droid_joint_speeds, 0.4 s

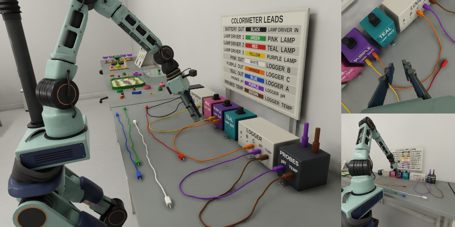R joints -38 24 -35 119 -6 21 45, 539 1 884, 37 -22 -90, -52 -85 0, 30. Torso joints 282. Base. Camera 160 -967 1266, 25 91 -33, 95 -29 -7

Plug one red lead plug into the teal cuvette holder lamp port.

[-0.27, 0.02, -0.42, 0.18, 0.01, 0.09, 0.54, 0.78, 0.000, 0.000, 0.000, 0.000]
